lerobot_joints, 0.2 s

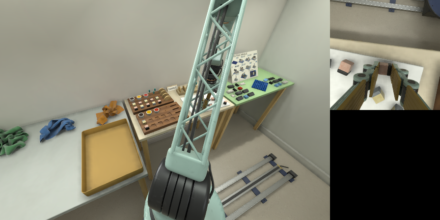R joints 87 42 111 0 27 -45, 71 -723 43, 0 0 -100, 66 75 0, 28. Torso joints 102. Base. Camera 15 134 738, 31 -68 -67, -91 -41 0
{"j1.pos": 86.8, "j2.pos": 42.3, "j3.pos": 110.7, "j4.pos": 0.2, "j5.pos": 27.0, "j6.pos": -45.4, "grip.pos": 16, "t1.pos": 101.5, "forward.pos": 0.0, "left.pos": 0.0, "turn_left.pos": 0.0}

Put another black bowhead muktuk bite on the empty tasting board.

{"j1.pos": 86.8, "j2.pos": 42.1, "j3.pos": 110.7, "j4.pos": 0.2, "j5.pos": 27.2, "j6.pos": -45.4, "grip.pos": 16, "t1.pos": 101.5, "forward.pos": -0.1, "left.pos": 0.0, "turn_left.pos": 0.0}
